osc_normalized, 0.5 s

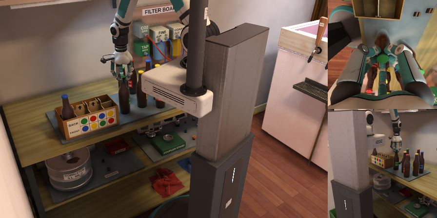R 514 13 216, 0 0 -100, 41 -91 0, 24, tips 0 -20 147, 20 -6 147, 12 16 147, -11 16 147, -18 -6 147. Base. Camera -579 899 888, 57 -63 -52, -74 -68 1

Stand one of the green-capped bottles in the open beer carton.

[0.019, 0.061, 0.460, -0.001, 0.003, 0.028, 0.93, 0.000, 0.079, -0.042, -0.109, 0.039, -0.075, -0.063, -0.090, -0.070, 0.067, -0.089, -0.070, 0.110, 0.033, -0.069, 0.000, 0.000, 0.000]
